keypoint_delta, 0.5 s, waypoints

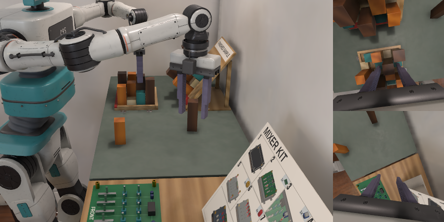R 77 446 972, 0 100 0, 87 0 -49, 58. L -110 552 1551, 0 100 0, 6 0 -100, 58. Camera 675, 0 42 91, 100 -1 0

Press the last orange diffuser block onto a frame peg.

R500500500 L498468485499499500498500500
